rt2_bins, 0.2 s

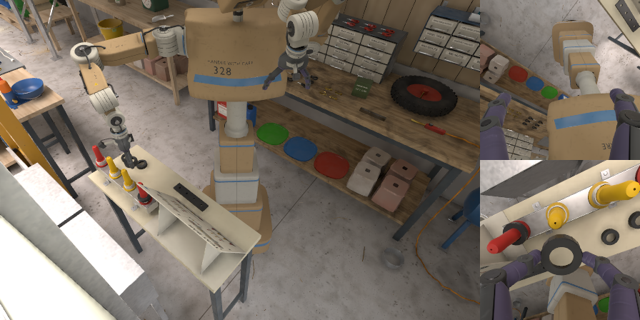R 296 -462 1072, 0 0 -100, -93 -38 0, 50, tips 0 -31 146, 0 35 146. L 290 154 1422, -27 1 -96, 0 -100 -1, 126, tips 0 75 146, 0 -74 147. Base. Camera 1129 -61 1962, -68 5 -73, 5 100 2

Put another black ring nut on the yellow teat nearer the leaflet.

0 141 112 133 127 128 189 186 128 128 128 128 128 128 128 128 128 128 128 128 0 128 128 128 128 128 128 128 128 128
